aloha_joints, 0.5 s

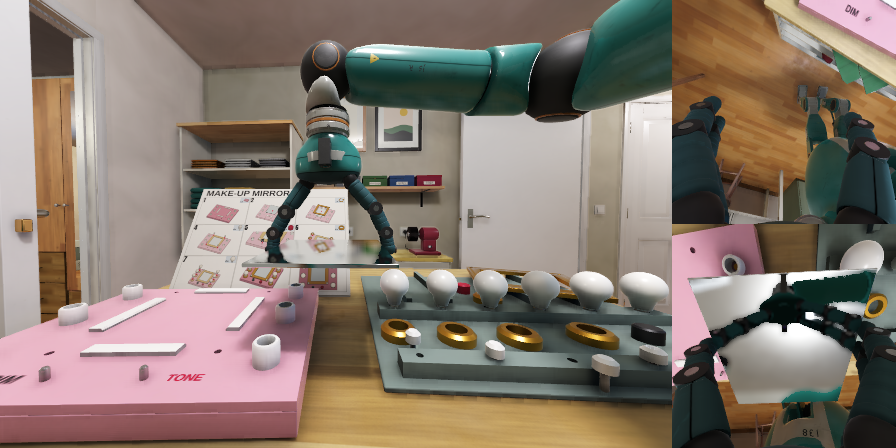R joints 113 60 -71 104 -78 95 3, 481 -127 134, 0 -1 -100, -40 -92 1, 126, tips 0 -80 142, 12 81 142, -12 81 142. L joints 28 120 23 127 -52 92 -39, 320 301 218, 0 0 -100, 0 -100 0, 126, tips 0 75 145, 12 -74 147, -12 -74 147. Torso joints 412. Base. Head -20 2. Camera 185 -31 172, 94 -34 -3, -34 -94 0
[0.481, 2.093, 0.396, 2.219, -0.903, 1.600, -0.689, 1.00, 0.000, 0.075, 0.145, 0.012, -0.074, 0.147, -0.012, -0.074, 0.147, 1.980, 1.054, -1.244, 1.815, -1.362, 1.651, 0.060, 1.00, 0.000, -0.080, 0.142, 0.012, 0.081, 0.142, -0.012, 0.081, 0.142, 0.412, 0.000, 0.000, 0.000, -0.346, 0.028]

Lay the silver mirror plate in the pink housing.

[0.480, 2.092, 0.395, 2.219, -0.903, 1.599, -0.689, 1.00, 0.000, 0.075, 0.145, 0.012, -0.074, 0.147, -0.012, -0.074, 0.147, 2.035, 0.690, -1.287, 1.437, -1.425, 1.639, -0.017, 1.00, 0.000, -0.072, 0.146, 0.012, 0.075, 0.145, -0.012, 0.075, 0.145, 0.413, 0.000, 0.000, 0.000, -0.346, 0.029]
